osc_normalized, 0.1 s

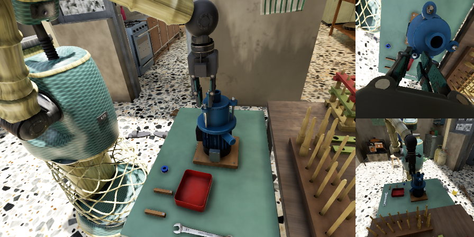R 696 24 284, 0 0 -100, 98 18 0, 24. Camera 891 -493 597, -42 71 -57, 89 43 -13

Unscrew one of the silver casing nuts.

[-0.002, -0.001, -0.041, 0.000, 0.000, 0.000, 0.58]
